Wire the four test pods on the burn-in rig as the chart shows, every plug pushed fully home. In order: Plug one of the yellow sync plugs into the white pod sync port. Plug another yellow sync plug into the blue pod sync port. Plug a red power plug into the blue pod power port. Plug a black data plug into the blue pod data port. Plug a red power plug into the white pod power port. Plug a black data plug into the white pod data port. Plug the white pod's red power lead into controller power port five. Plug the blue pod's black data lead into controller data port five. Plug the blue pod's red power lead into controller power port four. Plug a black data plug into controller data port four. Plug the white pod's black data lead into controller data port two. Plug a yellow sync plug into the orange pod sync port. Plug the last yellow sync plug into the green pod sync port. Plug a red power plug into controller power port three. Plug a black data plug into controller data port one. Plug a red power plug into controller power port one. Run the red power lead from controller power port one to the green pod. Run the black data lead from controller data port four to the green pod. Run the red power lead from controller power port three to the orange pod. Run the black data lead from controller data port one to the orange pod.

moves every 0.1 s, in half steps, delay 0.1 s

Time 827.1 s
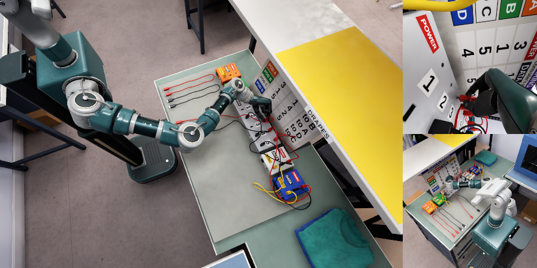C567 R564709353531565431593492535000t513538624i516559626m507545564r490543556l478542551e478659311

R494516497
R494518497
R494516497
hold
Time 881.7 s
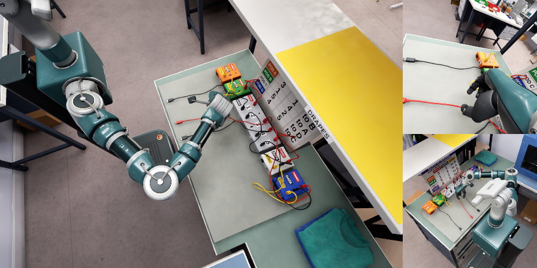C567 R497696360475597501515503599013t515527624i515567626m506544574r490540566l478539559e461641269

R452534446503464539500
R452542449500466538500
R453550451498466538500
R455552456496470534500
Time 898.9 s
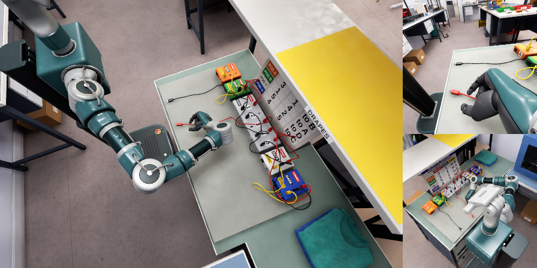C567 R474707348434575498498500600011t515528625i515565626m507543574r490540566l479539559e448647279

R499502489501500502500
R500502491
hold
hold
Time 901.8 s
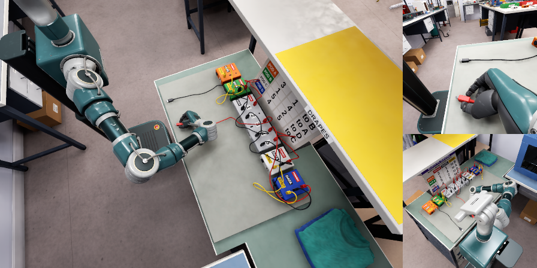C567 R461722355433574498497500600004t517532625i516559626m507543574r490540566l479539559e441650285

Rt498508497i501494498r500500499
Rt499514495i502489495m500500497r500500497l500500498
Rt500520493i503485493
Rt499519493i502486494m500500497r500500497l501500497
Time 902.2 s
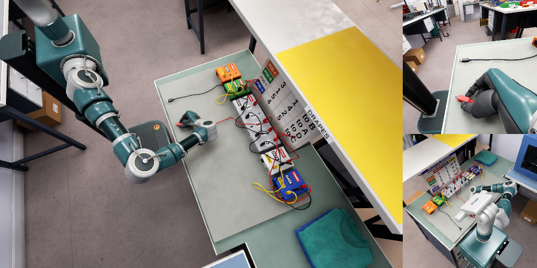C567 R461722355433574498497500600002t517532625i516556625m507543573r490540565l479539559e441650285

Rm500500497r500500497
Rt499519494m500500497r500500497l501501498
Rm500500497r500500497l500500498
hold
R495502503m500500497r500501497l500500498
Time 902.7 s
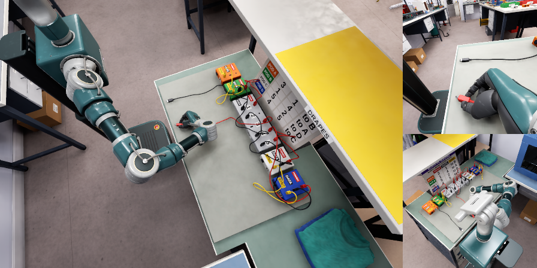C567 R461722355433574498497500600002t517533625i516555625m507544567r490540560l479540554e441650285

R495496503
R496488505501502497500m500500497r500501498l500501498
R500468509501506493500t500515495i502488495m500501498r500501498
R508450514500512487500t500510497i501491497m500501498
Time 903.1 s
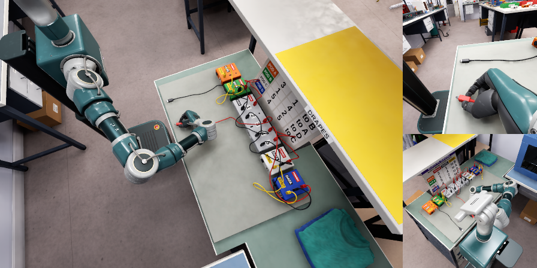C567 R460720355434575499498500600001t516534625i516557625m507544564r490541557l479541552e441649284

R517434523496518477500t500508498i501493498r499502499l500501499
R525428534494524469500t501508498i501492498m499500500l500501500
R534426545493530463500m500500501r500501500
R541432555491532459500r500500501
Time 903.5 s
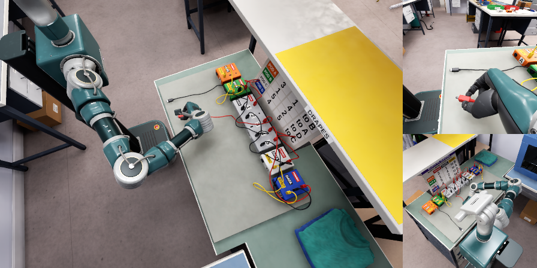C567 R466707361449586505512502599002t516534625i516558626m506545563r490543556l478542551e436642280

R550442566487532459500
R556452574485532460500
R563460582483532461500t501510497i502490497e548506533
R567462584481534460500t501512497i502489496r500500499e565504549
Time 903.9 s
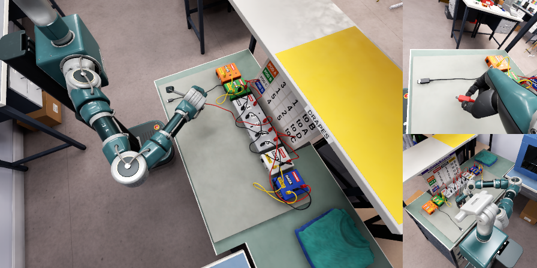C567 R478696374477597504535504593002t516534625i516558626m507545564r490542557l478542552e438640280

R568466586481534460500t501513496i502487495m500500499r500501499e575512566
R570470587479532461500t502515495i502486494l500500499e583518585
R571478589478532464500t502516494i503485494e587514601
R575486591476532468500t502517494i503484494
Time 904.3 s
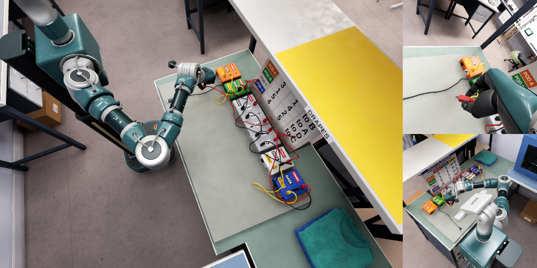C567 R494690392503600493557504582001t516535625i516557625m507545563r490543556l478542551e453642293

R576494593472530470500
R579500594470530473500
R577506595466530475500
R580508596466530475500
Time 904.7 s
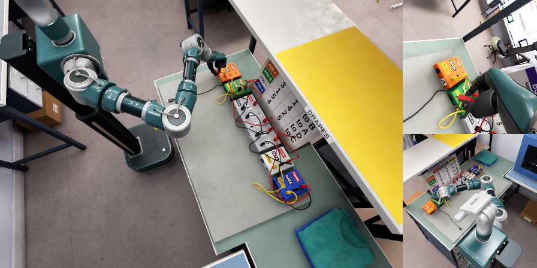C567 R511688410519594472574505567001t516535625i517557626m507545563r490543556l478542551e469644321

R579510594466528475500e523488672
R576514589467528477500
R567520573470526478500
R555534550472524481500
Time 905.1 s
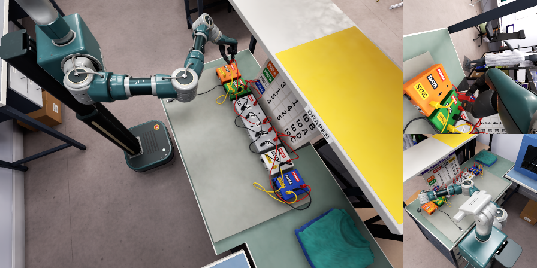C567 R528690429525581447587506550001t516535625i517557626m507545563r490543556l478542551e475642356

R537544518476520486500
R523554496480516488500
R512554484485510493500
R505544484491506496500
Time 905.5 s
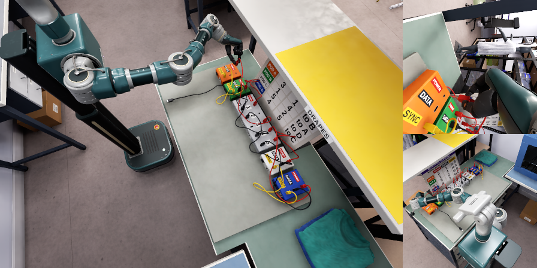C567 R535699432524569432593504537001t517535625i517557626m507545563r490543556l478542551e470645378

R500528488495504498500t502513496i502485495
R501516493t502509498i501490497r500500499
Rt502507498i501492497r499500500
Rt501508498m500500501r500500501l501500501
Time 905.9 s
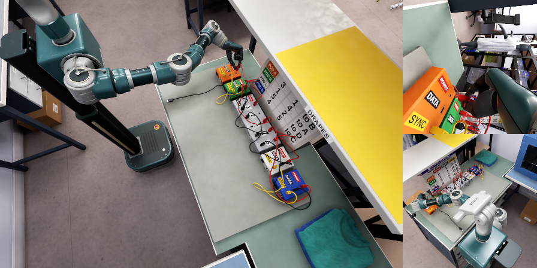C567 R536704429523567429594504535002t517534625i516557626m507545563r490543556l478542551e468649381

R496500500i501492497
Rr500499501
hold
R497498499
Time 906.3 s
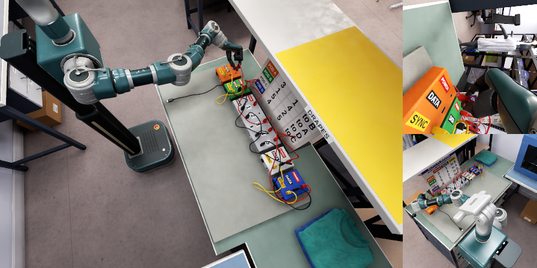C567 R536704429523567429594504535002t518534625i516557626m507545564r490543557l478542552e468649381

R497502499497500499500
R496508502492500502500
R496514502490500503500
R496512502492500502500
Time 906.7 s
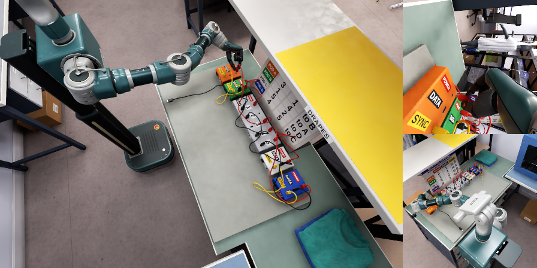C567 R536705429523565427594506535002t518534625i516557626m507545564r490542557l478542552e467650382

R497510499
R496508500
R496506500
hold
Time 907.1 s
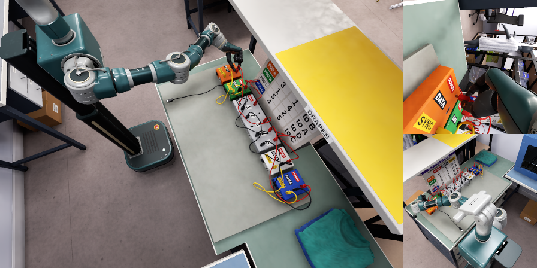C567 R536707429522563426594507534002t518534625i516557625m507545564r490542557l478542552e466651384

Rt500510497i501490497
Rt500511496i501489496r500501499
Rt500513496i502487496m500500499
R497500499t501514496i503485495l500500499
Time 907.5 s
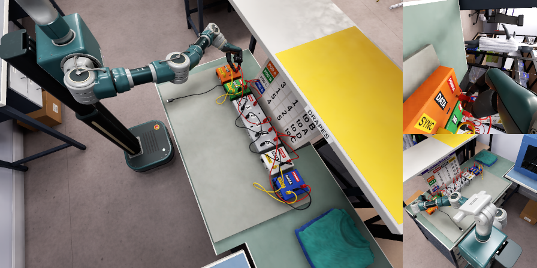C567 R536708429522563426594507535001t517535625i516557626m507545564r490543557l478542552e466651385

Rt501515495i503484494r500500499
Rt501517494i503481492
R496504500t502526489i505472486
R495506498t502529487i506471485
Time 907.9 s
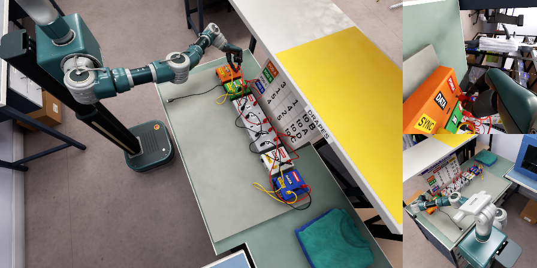C567 R536708429522563426594507534000t517536624i516556625m507545563r490543556l478542551e466651385

R495510498t502530486i506470484
R494514497t502528487
R492516498
R492518498
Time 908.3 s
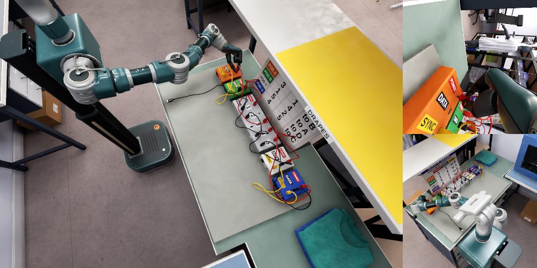C567 R536709429523563426594507535000t517537624i516556625m507545563r490543556l478542551e466652385

hold
R494514497
hold
hold
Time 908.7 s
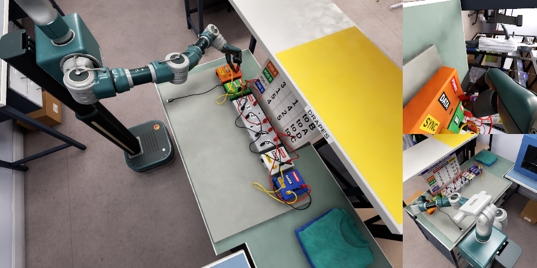C567 R535709429523563426594506535000t517537624i516556625m507545563r490543556l478542551e465652385

R494516497t503530486i507469483
Ri507468482
R493518495t503531485
R494520494i507467482
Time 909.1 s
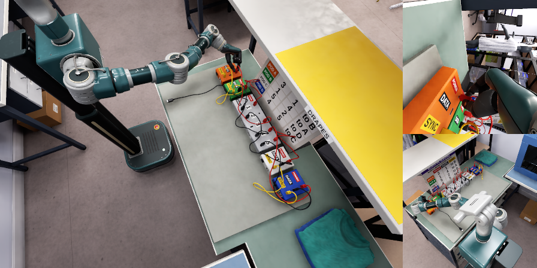C567 R535709429523563426594506535000t517537624i516557625m507545563r490543556l478542551e465653385

R494522494
R494522494499500503500t503532484i507467482
hold
R494514494
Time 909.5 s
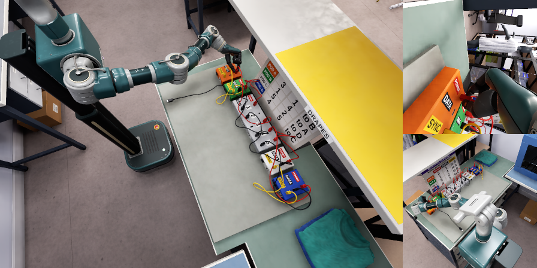C567 R535710429523562425594506535000t516537624i516558626m507545563r490543556l478542551e465653385

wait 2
R496506497t501517494i503482493
R498498501t500499500i500499500
R498496501i500501500
Rt500499500i500501500
Rt500499500i500502500
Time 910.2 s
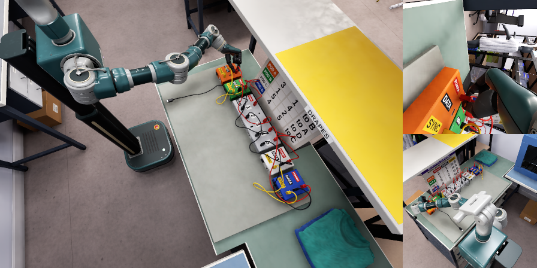C567 R535710430523563425594508535003t516534625i516559626m507545563r490543556l478542551e465653386

Rt500498500i500502500
Rt499496499i499504499m500500503r500498503l500499503
Ri499503499m500499504r500497504
R496498502m499499508r500498506l501498506
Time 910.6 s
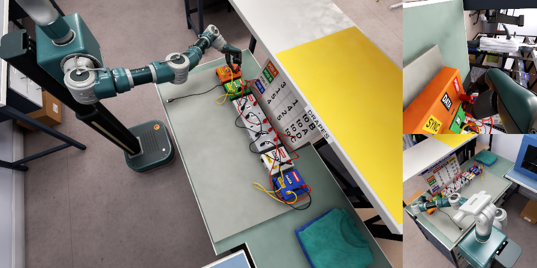C567 R535710429522563425594508535006t516532624i515562626m507545564r490542557l478541551e465653385

hold
Rt500500501i500499500l500500503
Rm500500502r500500502l500500502
Rm500500502r500500502
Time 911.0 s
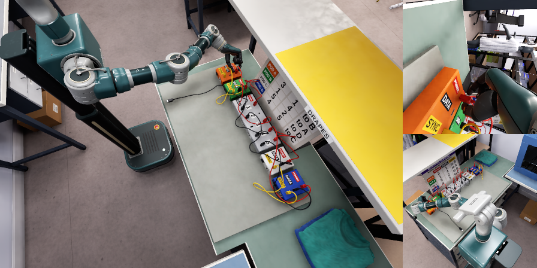C567 R535710430523563425594508535009t515530624i515564625m506543571r490540563l478540557e465653385

Rm500500502r500500502
Ri500501500m500500502r500500502l501500501
R496494505
R493488513t500498500i500502500
R489478522e492484518
R484472525503498501500t500497500i500502500
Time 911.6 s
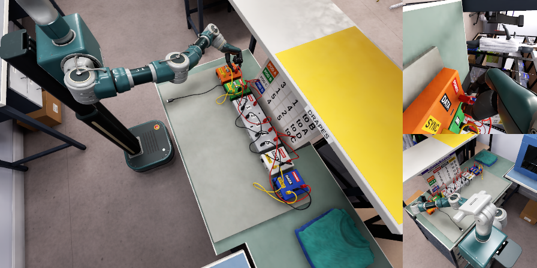C567 R535709431523563425594508535009t515530625i515565625m506543574r490540566l479539559e465652386

R474462519508492502500
R463456507515486507500
R452452487522478511500
R444454473526474513500
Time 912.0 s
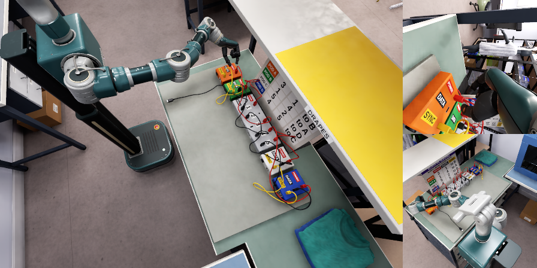C567 R530702435525567430591508540013t515527625i515566625m506543574r490540566l479539559e468648382

R440456465529472516500e529484370
R433460461532468521500e519488371
R432468459531466524500e507494371
R432480459529466528500
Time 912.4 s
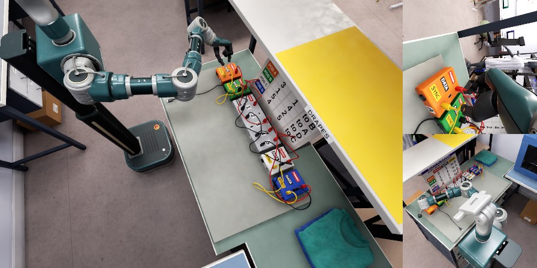C567 R519694430529583452580507559013t515527625i515566625m506543574r490540566l479539559e474644355

R432492459528466530500
R433496461526464531500
R433498461526464531500
R434500463524464532500
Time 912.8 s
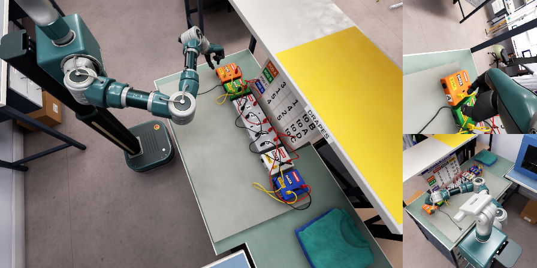C567 R506692422520595476562507578013t515527625i515566625m506543574r490540566l479539559e472646332

R434506463522464536500
R437508464518464538500
R438512466516466537500
R438514466514466538500e474504453
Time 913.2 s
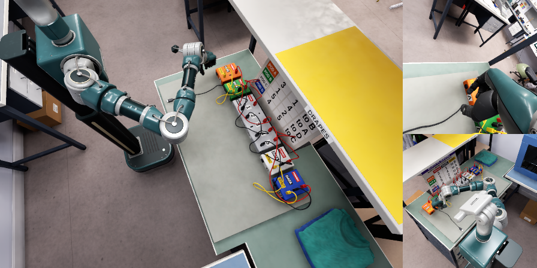C567 R492693415500600493538506592013t515527625i515566625m506543574r490540566l479539559e466648315

R438518466510464540500e478508464
R441520466510464540500
R442524468509464541500
R441530471506466540500
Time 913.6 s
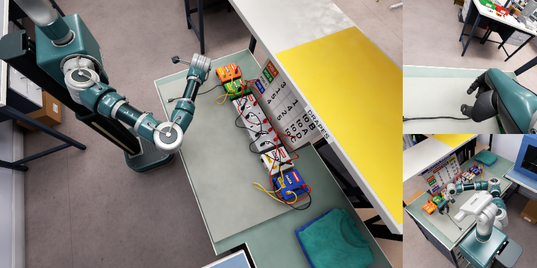C567 R479696408475597498513505599013t515527625i515566625m506543574r490540566l479539559e462650307

R441538471503466539500
R442548473500466538500
R445550475497466536500
R451548477497470531500
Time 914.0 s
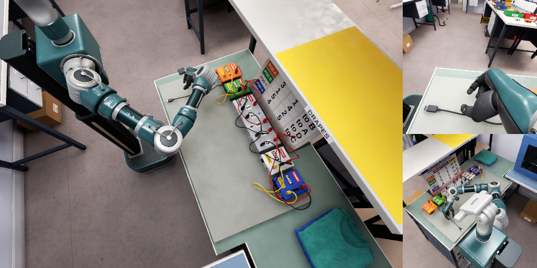C567 R466703401450586492488502599013t515527625i515566625m506543574r490540566l479539559e460657308

R461536483497478524500
R473526488498484517500
R484514495498490508500
hold
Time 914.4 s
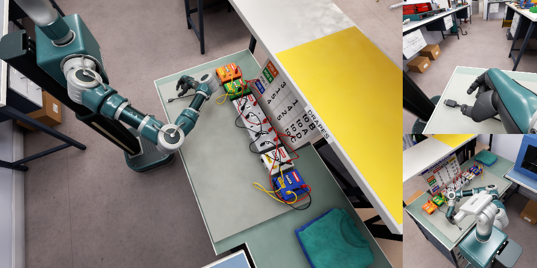C567 R457711397437575481471499596013t515527625i515566625m506543574r490540566l479539559e460663312

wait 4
R498500501
hold
hold
R491504500
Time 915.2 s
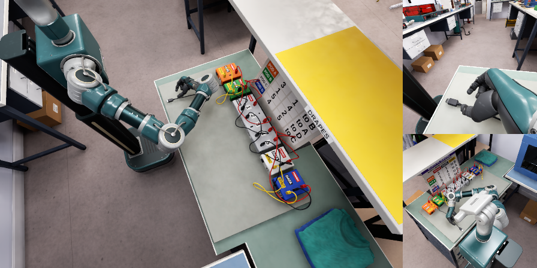C567 R457712396437575479469500595013t515527625i515566625m506543574r490540566l479539559e460663313

R483512498500502500500
R471520493
R462526489500502500500
R462528489e487502480
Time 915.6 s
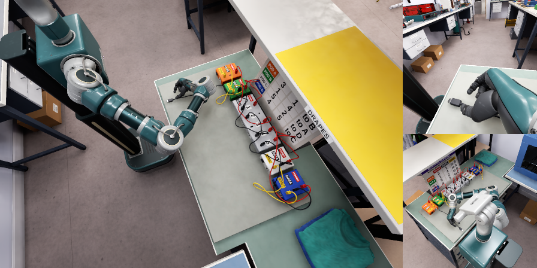C567 R453714395436574480470500595013t515527625i515566625m506543574r490540566l479539559e458664311

R467528490
R477524496500502500500
R485522497
R490514499
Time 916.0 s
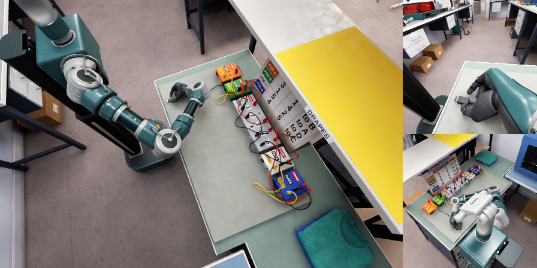C567 R447720394436574481471500596013t515527625i515566625m506543574r490540566l479539559e456665308

R496508500
R496504502
hold
Rt499504500i500498500
Rt499507500i500496500
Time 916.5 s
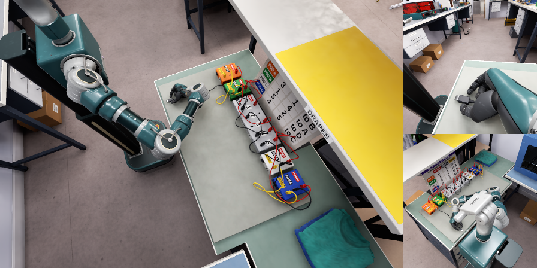C567 R447721393436574481471500596013t516526625i515566625m506543574r490540566l479539559e455666308

Ri500496500
Rt499508499i500496500
Rt498509499i500495500
Rt498508499i500495500
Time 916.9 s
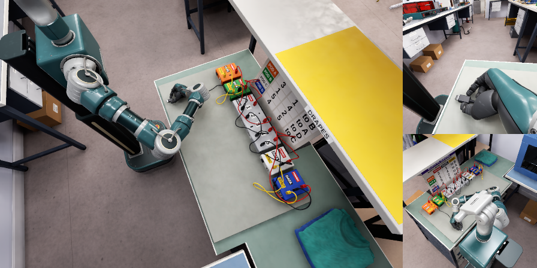C567 R447721393436574481471500596007t517530625i516562625m506543574r490540566l479539559e455666308

Rt498503499i500499500
Rt499509497i501494498m500500499r500500499
Rt499515495i502488496m500500497r500500497l500500497
Rt500518494i503485494
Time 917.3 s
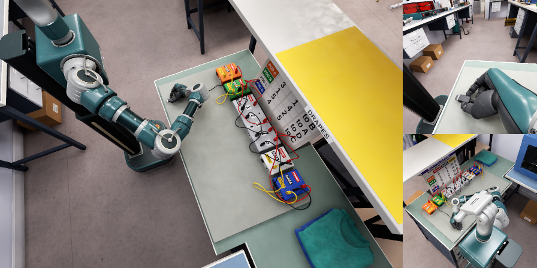C567 R447721393436574481471500596004t517532625i516560626m506543574r490540565l479539559e455666308

Ri503485494m500500497r500500497
Rt500517494i502484494m500500497r500500497l501501498
Rm500500497l501501498
Rm500500497r500500497l500501498
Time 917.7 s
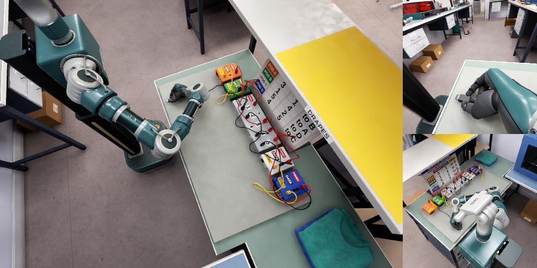C567 R447722393436574481471500596003t517533625i516560625m506543569r490540561l479540555e455666308

hold
Rm500500497r500501497l500500498
R498494501
R498484501m500500497r500501498l500501498
R504466503501506493500t500514496i502487496
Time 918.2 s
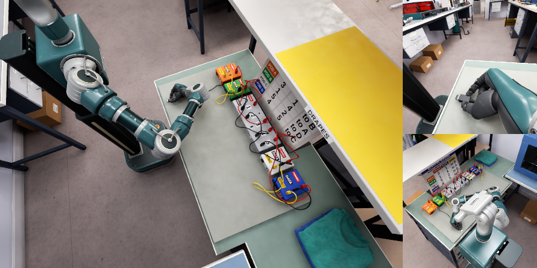C567 R447721393436574481471500596003t516534624i516560625m507544566r490541558l479541553e455666308

R508452507501512486500t500509498i501491498m500501498r500501499l500501498
R519438510503522476500t500508498i501492498r499502499l500500499
R526432513504530470500m500501500
R535432518503536464500r500501500l500500501
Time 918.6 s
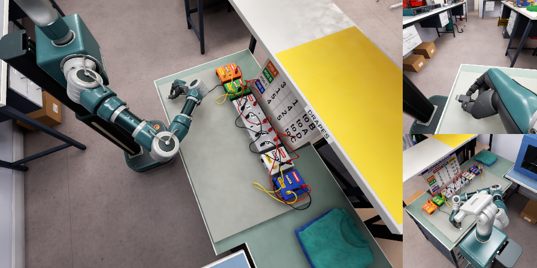C567 R449713395442580487479501598004t516533625i515561626m507544563r490542556l478542551e455661303

R540438524501538461500m500500501r500500501
R550446530499538460500
R557454533495536462500e512466500
R563460536492538461500
